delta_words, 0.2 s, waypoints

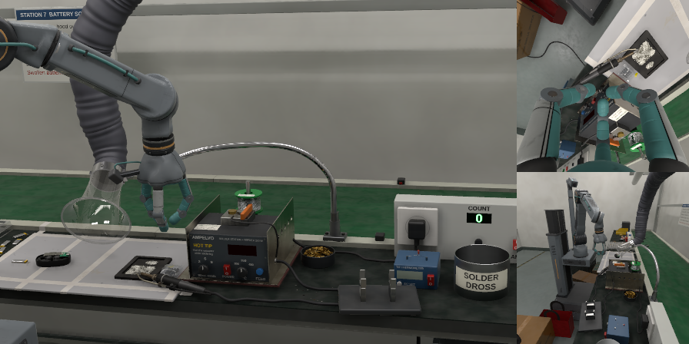R -208 556 1590, 0 99 11, 11 -11 99, 16, tips 0 -21 143, 12 7 142, -12 7 142. Camera 706, -1 28 96, 100 5 0

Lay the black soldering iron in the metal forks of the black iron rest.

R right 22 down 25 near 17 tipaway 1 cw 13 tipleft 1 open 21t500494503i511506505m489506505
